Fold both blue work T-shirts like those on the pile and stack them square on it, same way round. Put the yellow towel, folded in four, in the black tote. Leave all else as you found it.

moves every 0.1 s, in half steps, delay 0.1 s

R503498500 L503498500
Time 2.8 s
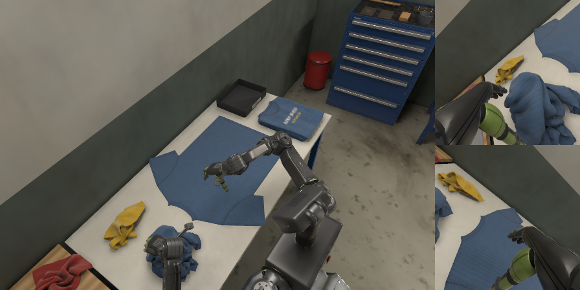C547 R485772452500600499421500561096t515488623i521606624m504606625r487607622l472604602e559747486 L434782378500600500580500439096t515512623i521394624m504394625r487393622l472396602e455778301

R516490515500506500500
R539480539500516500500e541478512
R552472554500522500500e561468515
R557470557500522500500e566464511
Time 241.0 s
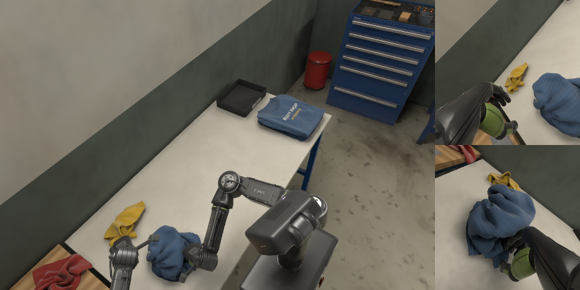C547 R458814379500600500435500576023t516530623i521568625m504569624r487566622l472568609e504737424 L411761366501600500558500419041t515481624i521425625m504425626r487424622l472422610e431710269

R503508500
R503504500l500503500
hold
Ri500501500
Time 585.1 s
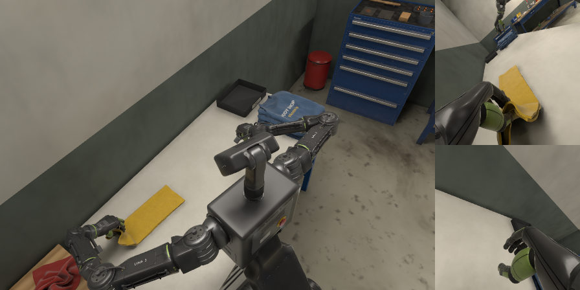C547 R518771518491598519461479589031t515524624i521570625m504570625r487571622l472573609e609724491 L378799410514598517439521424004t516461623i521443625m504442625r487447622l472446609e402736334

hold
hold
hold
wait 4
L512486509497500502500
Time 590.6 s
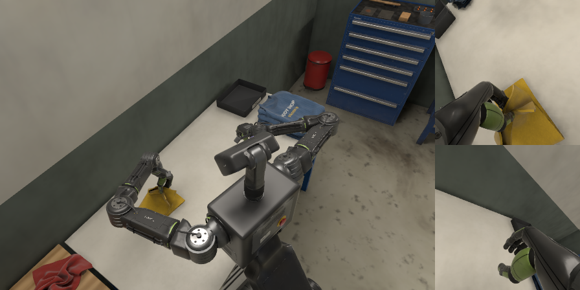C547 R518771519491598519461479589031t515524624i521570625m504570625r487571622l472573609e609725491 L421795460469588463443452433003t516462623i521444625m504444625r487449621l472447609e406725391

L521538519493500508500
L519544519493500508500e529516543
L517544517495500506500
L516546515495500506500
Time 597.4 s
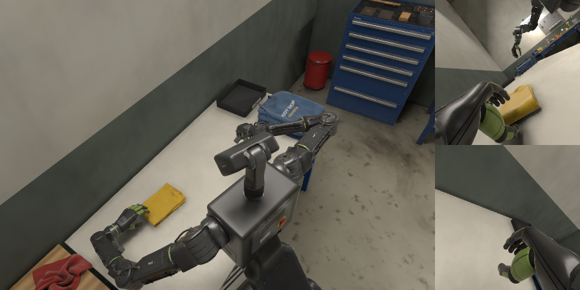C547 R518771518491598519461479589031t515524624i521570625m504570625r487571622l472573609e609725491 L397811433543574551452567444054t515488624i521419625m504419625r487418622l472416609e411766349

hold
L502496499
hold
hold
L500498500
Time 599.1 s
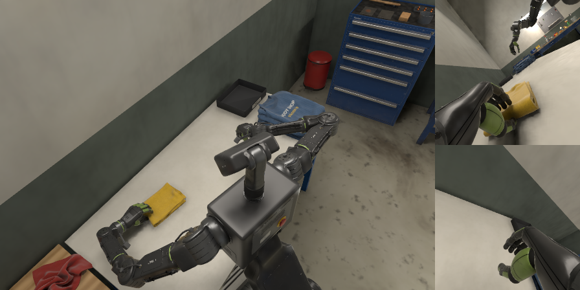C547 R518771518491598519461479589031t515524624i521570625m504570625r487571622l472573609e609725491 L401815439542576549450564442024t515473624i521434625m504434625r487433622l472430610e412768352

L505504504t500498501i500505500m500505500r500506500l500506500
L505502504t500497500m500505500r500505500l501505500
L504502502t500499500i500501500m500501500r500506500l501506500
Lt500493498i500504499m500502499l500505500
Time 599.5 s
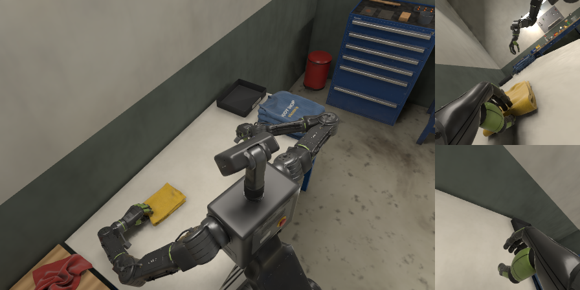C547 R518771518491598519461479589031t515524624i521570625m504570625r487571622l472573609e609725491 L402816440542576549450564442013t515467624i521439626m504440626r487440622l472438610e413768353

Lt501486496i500507498m500504498r500504500l500504500
Lt501484494i499509497m500505498
Li499508497
Lt502487495m500505498r500502499
Li500508497l500501500
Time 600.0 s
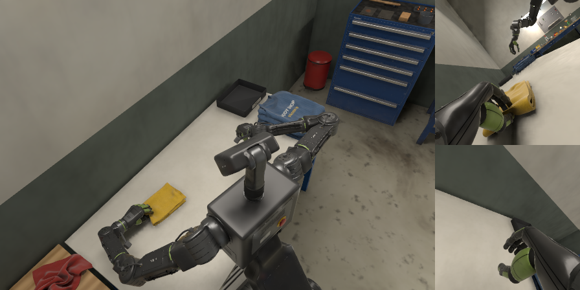C547 R518771518491598519461479589031t515524624i521570625m504570625r487571622l472573609e609725491 L402816440542576549450565442007t515462623i521440625m504441625r487444622l473443610e413768353

Lt502487496
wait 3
Li499509497
hold
hold
L504482502
L509466506
L510458507
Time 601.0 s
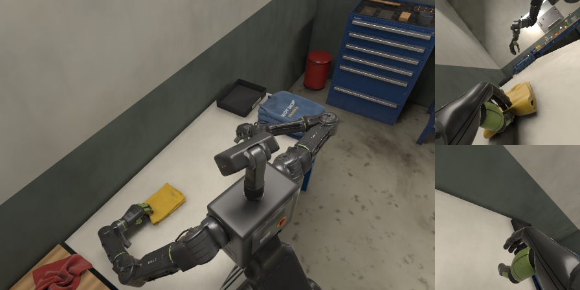C547 R518771518491598519461479589031t515524624i521570625m504570625r487571622l472573609e609725491 L403814440542576549450564442006t515462623i521440625m504441625r487445622l472443610e412768353

L508458507
L508458507
L509458508e490482487
L511456512
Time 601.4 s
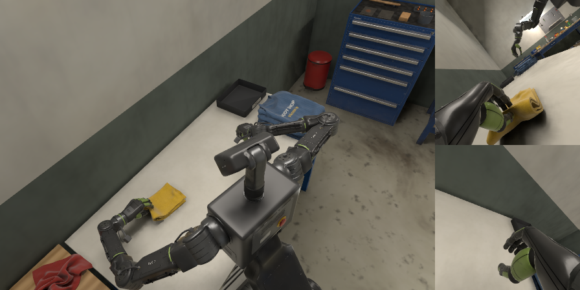C547 R518771518491598519461479589031t515524624i521570625m504570625r487571622l472573609e609725491 L404806442542577549450564442006t515462623i521440625m504441625r487445622l472443610e411766349

L514456512
L515456514501498502500
L513454515
L513456515
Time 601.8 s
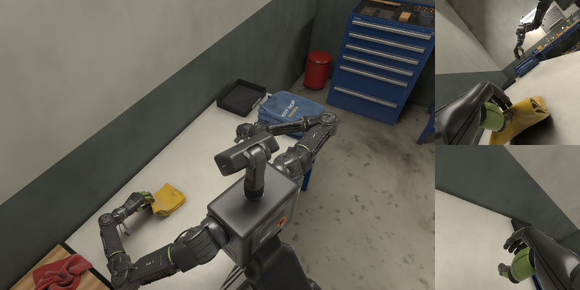C547 R518771518491598519461479589031t515524624i521570625m504570625r487571622l472573609e609725491 L407797445541577549450564441006t515462623i521440625m504441625r487445622l472443610e409762347

L513456515
L515456514
L515456514
L515456514e491482502
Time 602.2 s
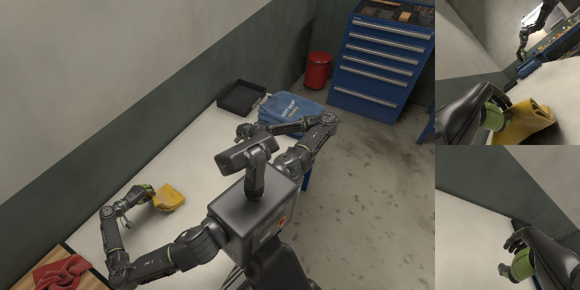C547 R518771518491598519461479589031t515524624i521570625m504570625r487571622l472573609e609725491 L410787449541577549450564441006t515462623i521440625m504441625r487445622l472443610e408760347

L512456513
L511454514502498499500
L510456517502496499500
L509454518502496499500
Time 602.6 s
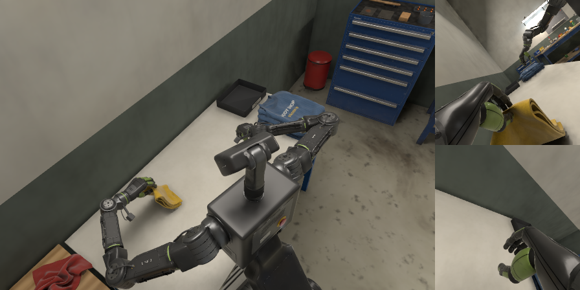C547 R518771518491598519461479589031t515524624i521570625m504570625r487571622l472573609e609725491 L412778453541577550451564441006t515462623i521440625m504441625r487445622l472443610e406757348

L507454517502496499500
L506454518502496499500
L507456517502496499500
L509454518e491480512
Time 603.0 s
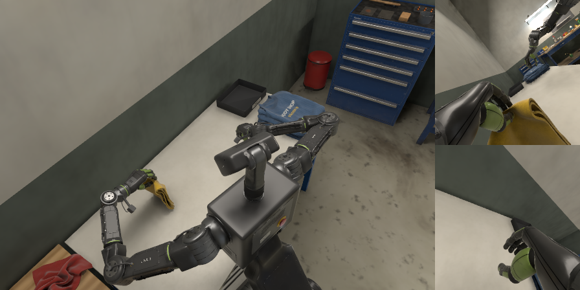C547 R518771518491598519461479589031t515524624i521570625m504570625r487571622l472573609e609725491 L414769457540576551453565440006t515462623i521440625m504441625r487445622l472443610e405754349

L507456517502496499500
L504472509
hold
hold
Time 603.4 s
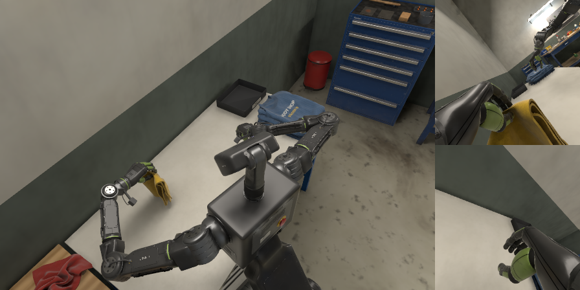C547 R518771518491598519461479589031t515524624i521570625m504570625r487571622l472573609e609725491 L415762460539576552455565439006t514462623i521440625m504441625r487445622l472443610e403751351

hold
hold
hold
hold
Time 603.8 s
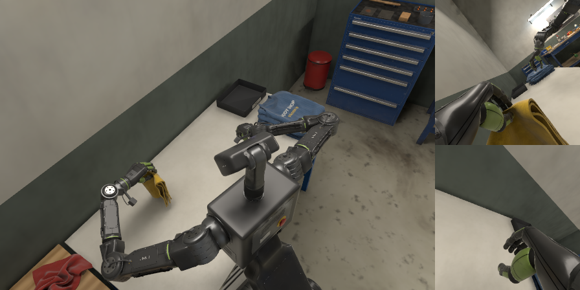C547 R518771518491598519461479589031t515524624i521570625m504570625r487571622l472573609e609725491 L415762460539575553455566440006t515461623i521440625m504441625r487445622l472443610e403751351

hold
hold
hold
hold
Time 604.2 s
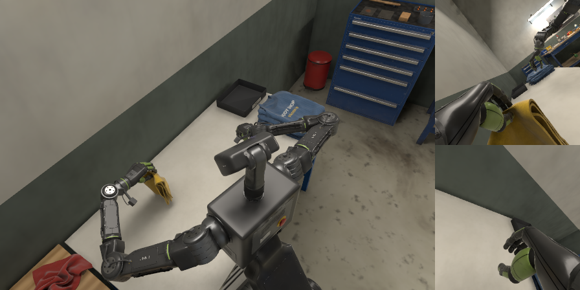C547 R518771518491598519461479589031t515524624i521570625m504570625r487571622l472573609e609725491 L415762460539575553455566440006t514462623i521440625m504441625r487445622l472443610e403751351

hold
hold
hold
hold
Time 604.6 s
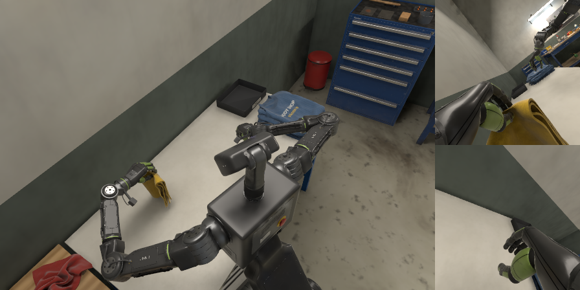C547 R518771518491598519461479589031t515524624i521570625m504570625r487571622l472573609e609725491 L415762460539575553455566440006t515461623i521440625m504441625r487445622l472443610e403751351

hold
hold
hold
hold
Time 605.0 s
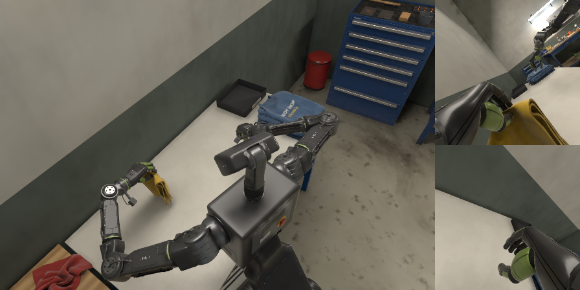C547 R518771518491598519461479589031t515524624i521570625m504570625r487571622l472573609e609725491 L415762460539575553455566440006t515461623i521440625m504441625r487445622l472443610e403751351

hold
hold
hold
hold
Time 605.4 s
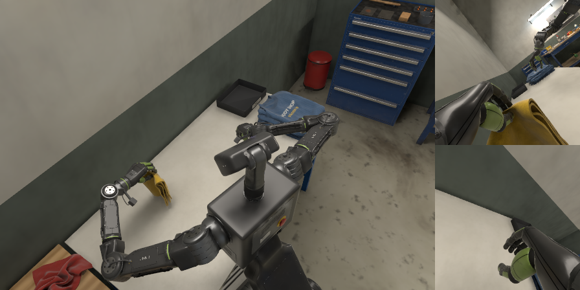C547 R518771518491598519461479589031t515524624i521570625m504570625r487571622l472573609e609725491 L415762460539575553455566440006t514461623i521440625m504441625r487445622l472443610e403751351

hold
hold
hold
hold
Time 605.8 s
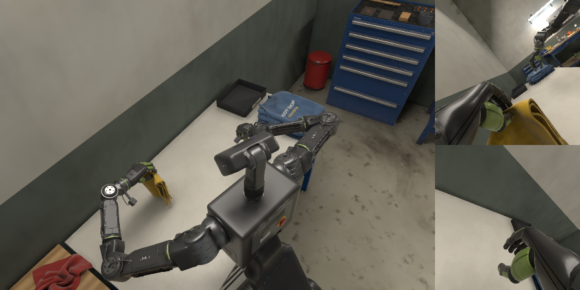C547 R518771518491598519461479589031t515524624i521570625m504570625r487571622l472573609e609725491 L415762460539575553455566440006t515461623i521440625m504441625r487445622l472443610e403751351

hold
hold
hold
hold
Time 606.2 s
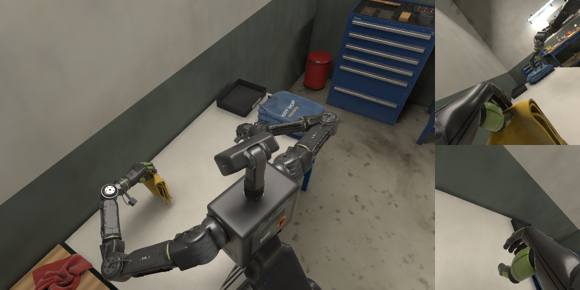C547 R518771518491598519461479589031t515524624i521570625m504570625r487571622l472573609e609725491 L415762460539575553455566440006t514461623i521440625m504441625r487445622l472443610e403751351

hold
hold
hold
L499496498
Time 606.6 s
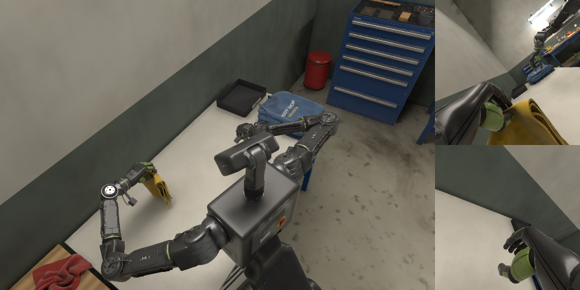C547 R518771518491598519461479589031t515524624i521570625m504570625r487571622l472573609e609725491 L415762460539575553455566440006t514461623i521440625m504441625r487445622l472443610e403751351

L486488508498494501500
L471478519497486502500
L463472525497482502500
L463474525498482501500
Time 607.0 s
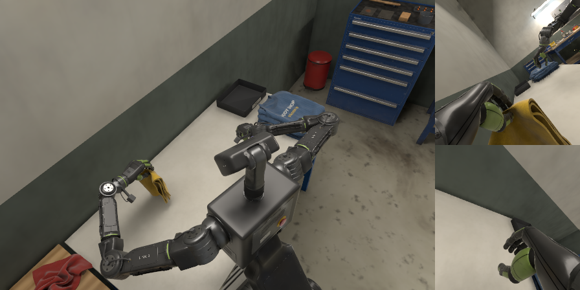C547 R518771518491598519461479589031t515524624i521570625m504570625r487571622l472573609e609725491 L410760463535577554458564436006t514462623i521440625m504441625r487445622l472443610e403750352

L465474523498482501500
L465474523497482502500
L463472525497482502500
L463472525497482502500t503487495
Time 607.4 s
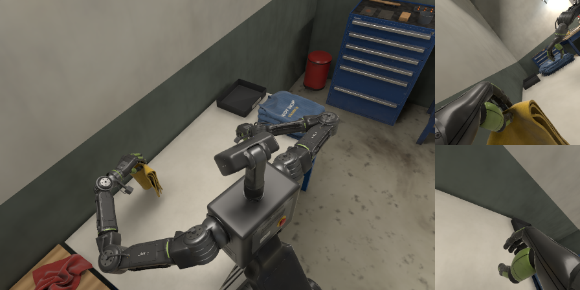C547 R518771518491598519461479589031t515524624i521570625m504570625r487571622l472573609e609725491 L402755469527578556466562429006t514462623i521440625m504441625r487445622l472443610e401746356

L465474523497482502500e492470516
L466474525497482502500
L463472525497482502500
L467474522498484501500
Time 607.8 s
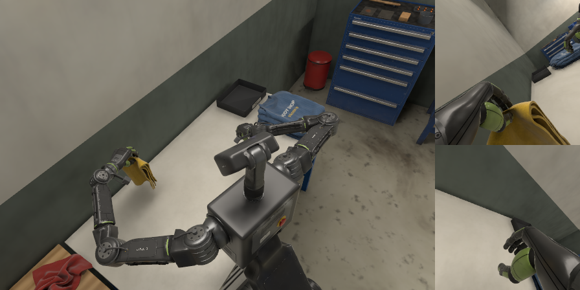C547 R518771518491598519461479589031t515524624i521570625m504570625r487571622l472573609e609725491 L394750475519580556475560424006t513462623i521440625m504441625r487445622l472443610e400740360

L480484513
L495494504
L500496497500498500500
hold
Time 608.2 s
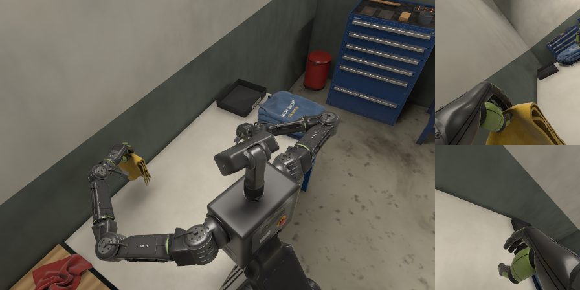C547 R518771518491598519461479589031t515524624i521570625m504570625r487571622l472573609e609725491 L390747478515581557479559422006t513462623i521441625m504441625r487445622l472443610e400738363

hold
hold
hold
hold
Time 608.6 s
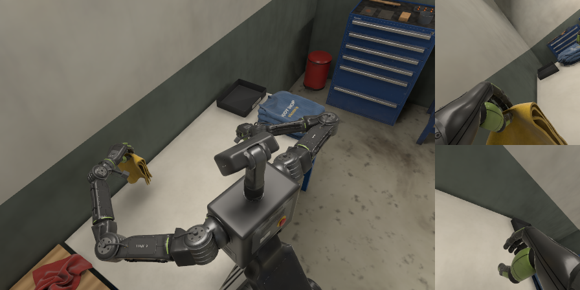C547 R518771518491598519461479589031t515524624i521570625m504570625r487571622l472573609e609725491 L390747477515581557480559422006t513462623i521441625m504441625r487445622l472443610e400738362

hold
B500498499
B502492497
B505483493
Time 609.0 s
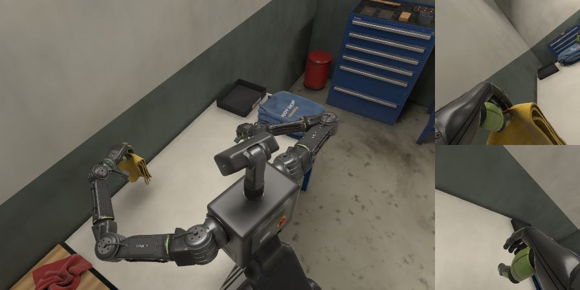C547 R519771519491598519461479590031t515524624i521570625m504570625r487571622l472573609e610725491 L390747478515581557480559422006t513462623i521441625m504441625r487445622l472443610e400738363

B507472489
B509462486
L509496506500500503500 B512454483
L507496502 B513448480
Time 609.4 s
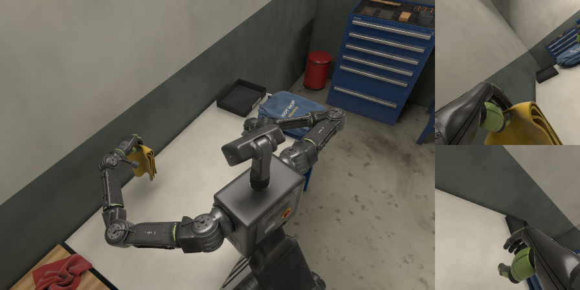C547 R531771530492598520464479591031t515524624i521570625m504570625r487571622l472573609e619725498 L401747494517581556477559423006t513462623i521441625m504441625r487445622l472443610e405738376

B514442477
B514440477
B514440477
B514441477
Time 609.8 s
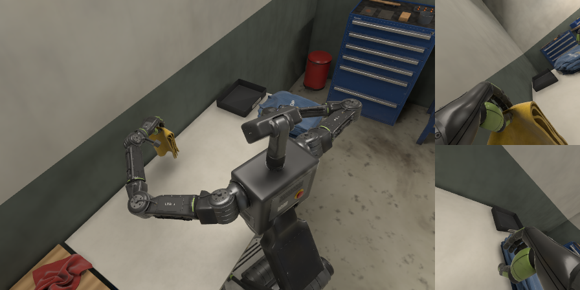C547 R555771551493598520470479593031t515524624i521570625m504570625r487571622l472573609e640725512 L423747523520581555471559424006t513462623i521441625m504441625r487445622l472443610e419738404

B513445478
B512451481
B511457484
B509465487
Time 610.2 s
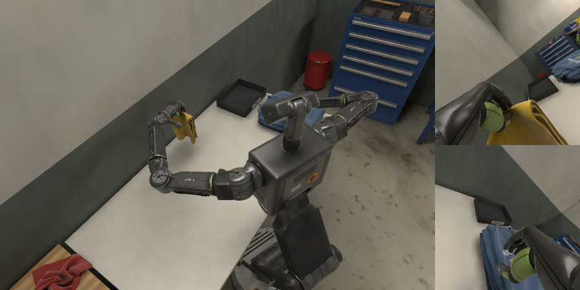C547 R579771568494598520476479595031t515524624i521570625m504570625r487571622l472573609e662725524 L446747549523581554467559426006t514462623i521441625m504441625r487445622l472443610e434738431

B506475490
B503486494
B502494497
B504492497
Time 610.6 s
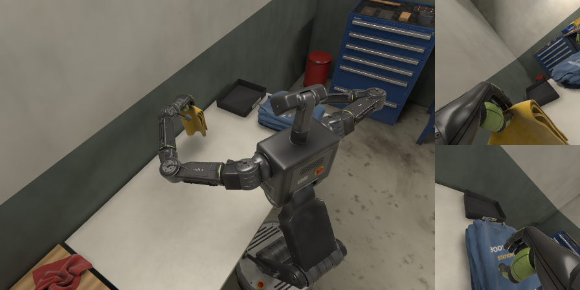C547 R589771575495598520478479595031t515524624i521570625m504570625r487571622l472573609e672725530 L455747559525581553465558427006t514462623i521441625m504441625r487445622l472443610e442738443

B510483493
B516471487
B521462483
B525453480
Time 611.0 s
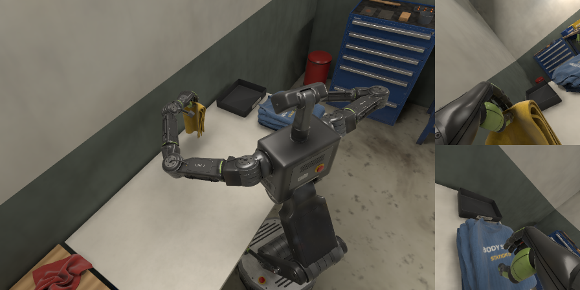C547 R596770581496598521481478596031t515524624i521570625m504570625r487571622l472573609e678725535 L461747569527581553463559428006t514462623i521441625m504441625r487445622l472443610e446738453

B528447477
B529444475
B530443475
B530443475
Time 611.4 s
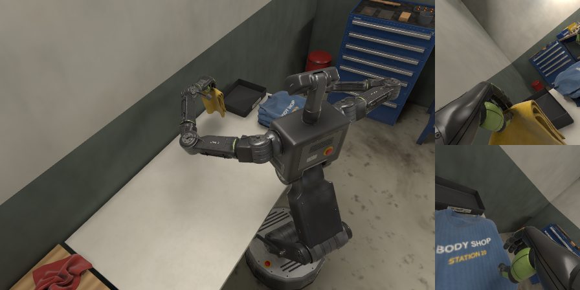C547 R620771603497598521488479597031t515524624i521570625m504570625r487571622l472573609e697725548 L485747600530581550458559431006t514462623i521441625m504441625r487445622l472443610e460738483

B529445476
B526450478
B523457481
B519464484
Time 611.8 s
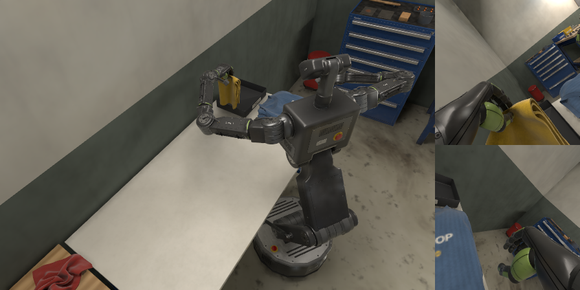C547 R645772621498598521494479598031t515524624i521570625m504570625r487571622l472573609e718725562 L510747628533581548453558434006t515462623i521440625m504441625r487445621l472443610e477738513

B514474488
B508485493
B503495497
hold
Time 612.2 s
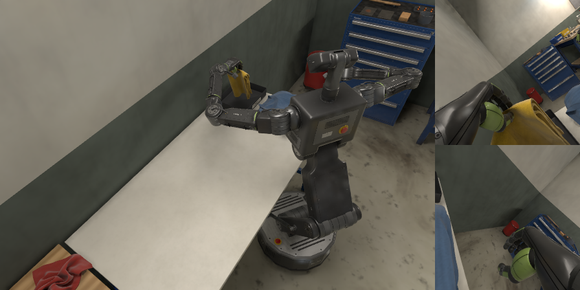C547 R656772628499598521498479598031t515524624i521570625m504570625r487571622l472573609e729725568 L522747639535581547451558435006t515462623i521440625m504441625r487445621l472443610e486738528

hold
hold
hold
hold
